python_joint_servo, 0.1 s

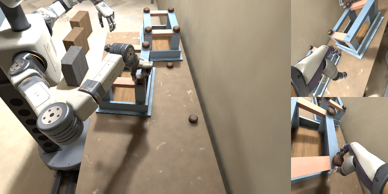R joints 104 66 -91 115 90 -63 15, 515 -225 221, 0 -2 -100, 80 60 -1, 39, tips 14 19 124, 24 72 125, 6 73 125, -10 43 56, -22 42 51. L joints 57 75 -31 126 100 -80 -1, 419 260 242, 0 0 -100, -65 76 0, 63, tips 15 -8 124, 24 -86 126, 6 -86 126, -10 -40 66, -21 -39 60. Torso joints 550. Camera 380 -898 821, 16 67 -73, 97 -24 -1
right.servo_j([1.817, 1.148, -1.592, 2.014, 1.579, -1.094, 0.257])
right.gripper.move(0.039)
right.move_thumb(0.014, 0.019, 0.124)
right.move_index(0.024, 0.072, 0.125)
right.move_middle(0.006, 0.073, 0.125)
right.move_ring(-0.010, 0.043, 0.056)
right.move_little(-0.022, 0.042, 0.051)
left.servo_j([0.994, 1.310, -0.539, 2.199, 1.745, -1.388, -0.013])
left.gripper.move(0.063)
left.move_thumb(0.015, -0.008, 0.124)
left.move_index(0.024, -0.086, 0.126)
left.move_middle(0.006, -0.086, 0.126)
left.move_ring(-0.010, -0.040, 0.066)
left.move_little(-0.021, -0.039, 0.060)
torso.move(0.550)

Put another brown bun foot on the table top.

right.servo_j([1.859, 1.110, -1.631, 2.107, 1.330, -1.221, 0.787])
right.gripper.move(0.024)
right.move_thumb(0.015, 0.034, 0.122)
right.move_index(0.024, 0.066, 0.124)
right.move_middle(0.006, 0.066, 0.123)
right.move_ring(-0.010, 0.042, 0.056)
right.move_little(-0.021, 0.041, 0.051)
left.servo_j([0.995, 1.309, -0.540, 2.198, 1.745, -1.389, -0.013])
left.move_index(0.024, -0.085, 0.126)
left.move_middle(0.006, -0.085, 0.126)
left.move_little(-0.022, -0.039, 0.060)
